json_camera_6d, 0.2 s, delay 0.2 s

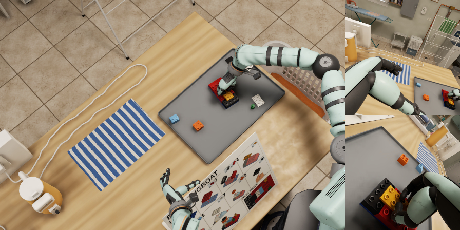R 214 -91 1827, 9 40 91, -83 53 -16, 3, tips 15 26 90, 15 48 92, 5 36 62. L 30 188 1377, 46 -48 74, 89 25 -39, 81, tips 13 10 103, 18 -89 104, 3 -90 105. Base. Camera 1701, -8 -39 -92
{"right": {"position": [0.214, -0.091, 1.827], "rotation": [0.547, 0.744, -0.383, -0.832, 0.532, -0.156], "gripper": 0.003, "thumb": [0.015, 0.026, 0.090], "index": [0.015, 0.048, 0.092], "middle": [0.005, 0.036, 0.062]}, "left": {"position": [0.030, 0.188, 1.377], "rotation": [0.000, -0.839, -0.544, 0.886, 0.253, -0.389], "gripper": 0.081, "thumb": [0.013, 0.010, 0.103], "index": [0.018, -0.089, 0.104], "middle": [0.003, -0.090, 0.105]}, "base": [0.000, 0.000, 0.000]}

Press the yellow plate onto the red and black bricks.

{"right": {"position": [0.214, -0.091, 1.829], "rotation": [0.543, 0.752, -0.374, -0.836, 0.527, -0.156], "gripper": 0.000, "thumb": [0.015, 0.030, 0.091], "index": [0.015, 0.046, 0.091], "middle": [0.005, 0.036, 0.062]}, "left": {"position": [0.030, 0.189, 1.377], "rotation": [0.000, -0.839, -0.545, 0.886, 0.253, -0.389], "gripper": 0.081, "thumb": [0.013, 0.010, 0.103], "index": [0.018, -0.089, 0.104], "middle": [0.003, -0.089, 0.105]}, "base": [0.000, 0.000, 0.000]}
